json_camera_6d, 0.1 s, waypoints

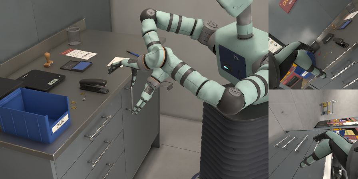R 23 79 1556, -46 66 59, -37 45 -81, 81, tips 13 -10 103, 18 88 105, 3 90 105. L -49 -47 1331, -39 72 58, 84 53 -9, 81, tips 13 10 103, 18 -89 104, 3 -90 106. Camera 889, -4 -88 -47
{"right": {"position": [0.023, 0.079, 1.556], "rotation": [0.804, 0.594, -0.036, -0.372, 0.454, -0.809], "gripper": 0.081, "thumb": [0.013, -0.010, 0.103], "index": [0.018, 0.088, 0.105], "middle": [0.003, 0.090, 0.105]}, "left": {"position": [-0.049, -0.047, 1.331], "rotation": [0.368, -0.451, 0.813, 0.843, 0.531, -0.086], "gripper": 0.081, "thumb": [0.013, 0.010, 0.103], "index": [0.018, -0.089, 0.104], "middle": [0.003, -0.090, 0.106]}}

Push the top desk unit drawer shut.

{"done": true}
